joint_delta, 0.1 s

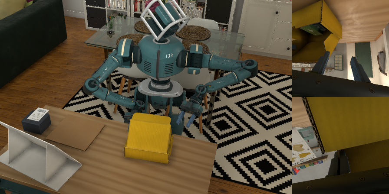R joints 73 28 -117 117 -27 -99 114, 501 -94 115, 100 -3 -2, 3 100 2, 2. L joints 114 69 -128 136 22 -39 66, 470 184 176, 78 -37 -51, 52 83 20, 54. Torso joints 419. Base. Camera 1765 191 1252, -81 -13 -58, -17 99 1

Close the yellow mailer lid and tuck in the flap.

R500502501501503505503498 L634449436449762564310510 B500500500
